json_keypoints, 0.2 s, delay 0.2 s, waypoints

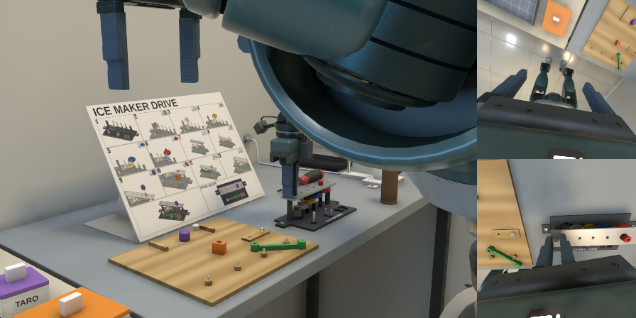R 429 -468 923, 0 0 -100, 1 -100 0, 15. L 346 65 1199, 0 0 -100, 0 -100 0, 110. Base. Camera -16 507 1226, 50 -84 -21, -86 -51 -1
{"right": {"points": [428.3, -468.7, 1043.2, 428.4, -450.7, 923.3, 428.8, -485.5, 923.2]}, "left": {"points": [346.5, 65.4, 1319.5, 346.4, 0.4, 1199.5, 346.4, 130.4, 1199.4]}, "base": [0.0, 0.0, 0.000]}

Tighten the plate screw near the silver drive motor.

{"right": {"points": [428.4, -468.5, 1042.9, 428.4, -457.2, 922.9, 428.6, -478.8, 922.8]}, "base": [-0.6, -0.2, 0.000]}
